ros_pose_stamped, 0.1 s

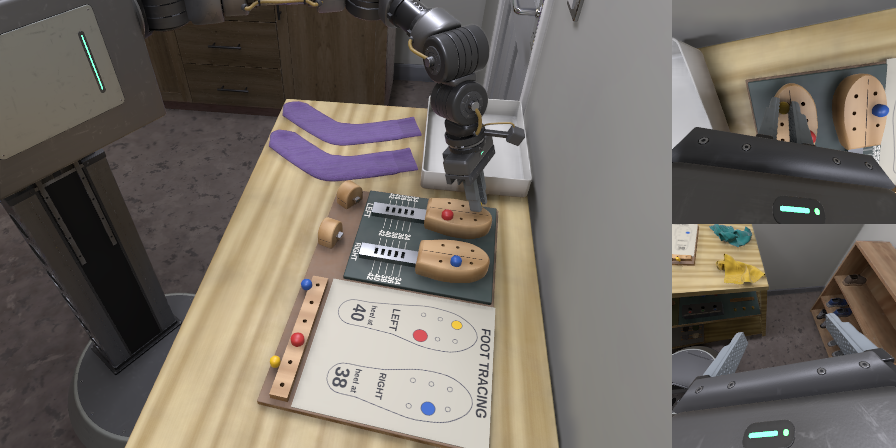R 214 -590 1176, 80 13 -58, 39 -85 34, 110. L 636 482 895, 33 4 -94, 12 -99 0, 15. Base. Camera 929 -227 1558, -49 52 -70, 75 66 -3
right_pose: {position: {x: 0.2140, y: -0.5899, z: 1.1763}, orientation: {x: 0.849, y: 0.263, z: 0.453, w: 0.062}}
right_gripper: {position: 0.1100}
left_pose: {position: {x: 0.6358, y: 0.4822, z: 0.8948}, orientation: {x: -0.984, y: -0.060, z: -0.168, w: 0.011}}
left_gripper: {position: 0.0148}
base: {forward: 0.0000, left: 0.0000, turn_left: 0.000}

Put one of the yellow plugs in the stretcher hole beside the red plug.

right_pose: {position: {x: 0.2144, y: -0.5896, z: 1.1764}, orientation: {x: 0.850, y: 0.263, z: 0.453, w: 0.062}}
left_pose: {position: {x: 0.6358, y: 0.4824, z: 0.8935}, orientation: {x: -0.984, y: -0.060, z: -0.167, w: 0.011}}
left_gripper: {position: 0.0002}
base: {forward: 0.0001, left: 0.0000, turn_left: -0.001}
